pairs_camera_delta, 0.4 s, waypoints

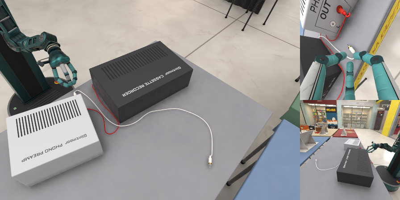R -385 -82 932, 36 91 20, -43 -3 90, 19, tips 0 -18 153, 15 9 152, -16 9 152. Base. Camera 1563, 6 -61 -79

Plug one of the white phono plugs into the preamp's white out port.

position x=+18 y=+43 z=+6 rotation rx=+0.3 ry=+0.0 rz=+0.7 thumb thumb_x=+0 thumb_y=+0 thumb_z=+0 index index_x=+0 index_y=+0 index_z=+0 middle middle_x=+0 middle_y=+0 middle_z=+0 | base forward=+0 left=+0 turn_left=+0.0
